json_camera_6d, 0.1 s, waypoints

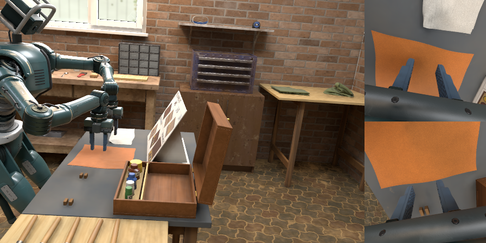R -348 107 1398, -8 96 28, 100 8 1, 40. L -343 50 1599, -7 96 28, 100 7 0, 40. Base. Camera 1404, 7 -96 -28
{"right": {"position": [-0.348, 0.107, 1.398], "rotation": [0.013, -0.281, 0.960, 0.997, 0.081, 0.010], "gripper": 0.040}, "left": {"position": [-0.343, 0.050, 1.599], "rotation": [0.022, -0.279, 0.960, 0.997, 0.075, -0.001], "gripper": 0.040}, "base": [0.000, 0.000, 0.000]}

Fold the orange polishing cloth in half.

{"right": {"position": [-0.348, 0.107, 1.399], "rotation": [0.012, -0.278, 0.961, 0.997, 0.082, 0.012], "gripper": 0.040}, "left": {"position": [-0.343, 0.049, 1.601], "rotation": [0.007, -0.276, 0.961, 0.998, 0.068, 0.013], "gripper": 0.040}, "base": [0.000, -0.001, 0.000]}
